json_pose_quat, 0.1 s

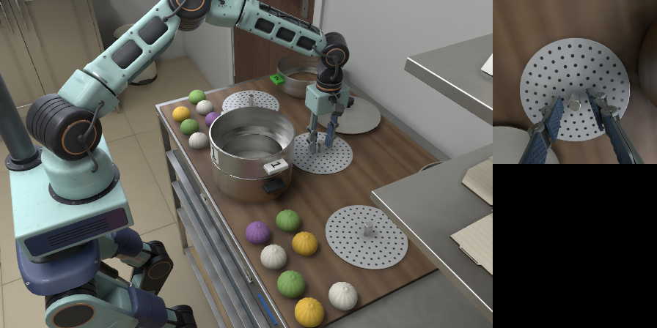R 646 -17 49, 0 0 -100, -100 3 0, 42. Base. Camera 71 -755 789, 32 68 -67, 90 -43 -1
{"arm": {"position": [0.646, -0.017, 0.049], "rotation": [0.002, -0.698, 0.716, 0.001], "gripper": 0.042}, "base": [0.000, 0.000, 0.000]}

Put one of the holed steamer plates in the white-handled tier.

{"arm": {"position": [0.647, -0.016, 0.049], "gripper": 0.002}}
